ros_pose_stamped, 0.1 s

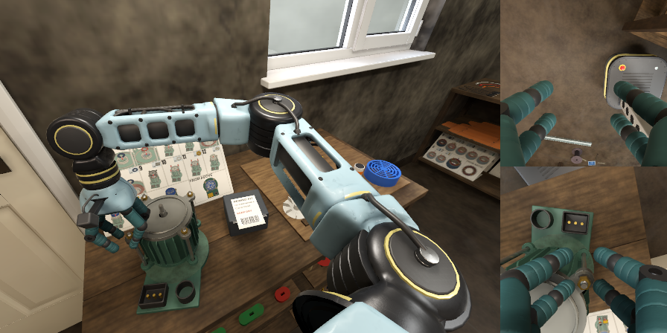R 469 -100 193, -14 10 -99, 59 81 0, 18, tips 18 -17 131, 19 17 131, -19 18 131, -19 -17 131. L 303 401 241, 0 0 -100, 0 -100 0, 56, tips 19 36 131, 19 -36 131, -19 -37 131, -19 36 131. Base. Head -49 37. Camera 109 -65 574, 52 -60 -61, -76 -65 0
right_pose: {position: {x: 0.4687, y: -0.1003, z: 0.1926}, orientation: {x: -0.308, y: -0.948, z: -0.028, w: 0.081}}
right_gripper: {position: 0.0184}
right_thumb: {thumb_x: 0.0185, thumb_y: -0.0173, thumb_z: 0.1308}
right_index: {index_x: 0.0186, index_y: 0.0173, index_z: 0.1313}
right_middle: {middle_x: -0.0186, middle_y: 0.0175, middle_z: 0.1312}
right_ring: {ring_x: -0.0186, ring_y: -0.0171, ring_z: 0.1313}
left_pose: {position: {x: 0.3032, y: 0.4006, z: 0.2410}, orientation: {x: 1.000, y: 0.001, z: 0.002, w: 0.002}}
left_gripper: {position: 0.0563}
left_thumb: {thumb_x: 0.0188, thumb_y: 0.0360, thumb_z: 0.1310}
left_index: {index_x: 0.0186, index_y: -0.0364, index_z: 0.1309}
left_middle: {middle_x: -0.0186, middle_y: -0.0365, middle_z: 0.1309}
left_ring: {ring_x: -0.0186, ring_y: 0.0363, ring_z: 0.1310}
base: {forward: 0.0000, left: 0.0000, turn_left: 0.000}
head: {pan: -0.861, tilt: 0.654}

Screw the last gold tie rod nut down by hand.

right_pose: {position: {x: 0.4650, y: -0.1109, z: 0.1927}, orientation: {x: 0.033, y: -0.996, z: 0.002, w: 0.086}}
right_gripper: {position: 0.0179}
right_thumb: {thumb_x: 0.0185, thumb_y: -0.0165, thumb_z: 0.1316}
right_index: {index_x: 0.0186, index_y: 0.0169, index_z: 0.1313}
right_middle: {middle_x: -0.0186, middle_y: 0.0170, middle_z: 0.1311}
right_ring: {ring_x: -0.0186, ring_y: -0.0169, ring_z: 0.1313}
left_pose: {position: {x: 0.3031, y: 0.4008, z: 0.2409}, orientation: {x: 1.000, y: 0.001, z: 0.002, w: 0.002}}
left_gripper: {position: 0.0562}
left_thumb: {thumb_x: 0.0188, thumb_y: 0.0362, thumb_z: 0.1310}
left_index: {index_x: 0.0186, index_y: -0.0366, index_z: 0.1309}
left_middle: {middle_x: -0.0186, middle_y: -0.0367, middle_z: 0.1309}
left_ring: {ring_x: -0.0186, ring_y: 0.0361, ring_z: 0.1310}
base: {forward: 0.0000, left: 0.0001, turn_left: 0.000}
head: {pan: -0.860, tilt: 0.654}
